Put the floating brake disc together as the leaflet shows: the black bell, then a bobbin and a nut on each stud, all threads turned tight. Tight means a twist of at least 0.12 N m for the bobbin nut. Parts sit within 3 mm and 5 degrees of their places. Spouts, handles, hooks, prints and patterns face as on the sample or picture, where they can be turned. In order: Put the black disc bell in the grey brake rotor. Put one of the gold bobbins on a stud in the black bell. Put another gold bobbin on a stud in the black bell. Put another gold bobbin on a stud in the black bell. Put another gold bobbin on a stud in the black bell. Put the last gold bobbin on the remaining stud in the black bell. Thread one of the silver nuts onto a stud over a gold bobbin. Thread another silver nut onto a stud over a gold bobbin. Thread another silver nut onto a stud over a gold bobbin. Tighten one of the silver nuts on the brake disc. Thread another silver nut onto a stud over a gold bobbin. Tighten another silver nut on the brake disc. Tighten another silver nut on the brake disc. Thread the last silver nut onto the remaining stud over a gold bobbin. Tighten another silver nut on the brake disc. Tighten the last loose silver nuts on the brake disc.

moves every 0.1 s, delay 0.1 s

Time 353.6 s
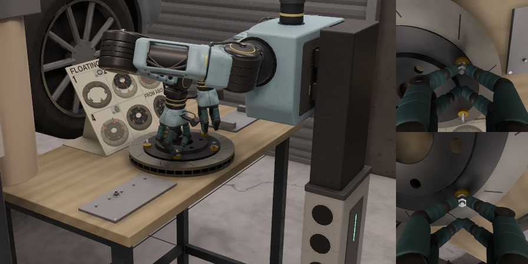C519 R515655693511599500503500600006t518489630i519512631m481506628r481496628e569587740 L487654650494599508418500443006t518511630i519489630m481495628r481505628e460568583

R497499490499571501500 L510499502501565500500
R495499491499572501500 L510499500500565500500
R493499493500572500500 L510499498500565500500
R492499494500571500500 L510499496500565500500e500499500
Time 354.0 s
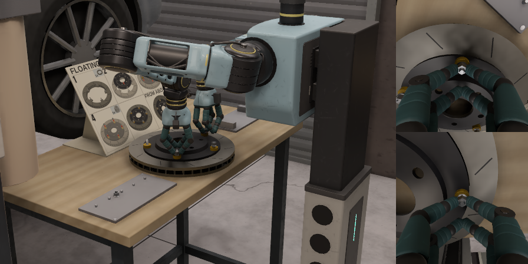C519 R513655690506599491580500560006t518489630i519512631m481506628r481496628e571590740 L490654651502599510402500520006t518511630i519488631m481495628r481505628e460567582

R491499496500571500500e503503501 L509499494500565500500t501478489i499532480e500498502
R491499498500571501500 L508499493500564501500e500499502
R491499501500572501500m500472480r500527480 L506499492500559500500e500500502
R492499503500572500500 L505499492500553500500e500500502
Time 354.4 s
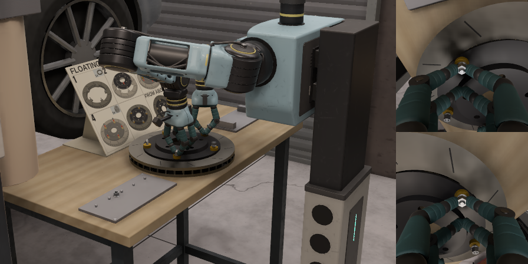C519 R510655689498599490597500476006t518489630i519511631m481506628r481496628e572591740 L493654649509599505446500584006t519511630i519488631m481495628r481505628e460567582

R493499505499572500500 L503499493500542500500
R494499506500572500500 L502499494500533500500t499479490i499531481r500478486
R496499508500572501500 L501499496500524500500
R498499508500569501500 L501499497500517500500t498480490i500530481m500522486
